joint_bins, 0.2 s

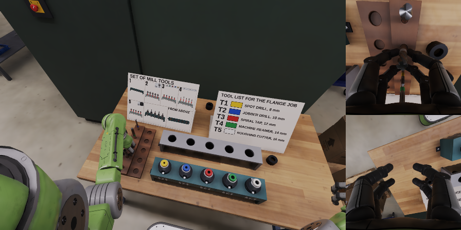R joints 52 -9 73 46 124 143 -1, 354 -543 240, 0 0 -100, 29 96 0, 40, tips 19 -28 147, 18 28 147, -18 28 146, -18 -28 146. L joints 21 -17 56 50 35 -108 -76, 446 337 66, 0 -1 -100, -1 100 -1, 11, tips 19 13 146, 18 -14 146, -18 -4 146, -18 7 146. Torso joints 841. Base. Camera 106 15 881, 60 13 -79, 21 -98 0

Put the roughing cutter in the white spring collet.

128 128 128 128 128 128 128 81 128 128 128 128 128 128 128 128 128 128 128 128 128 124 135 130 132 120 132 0 128 128 128 128 128 128 128 128 128 128 128 128 128 128 128 128
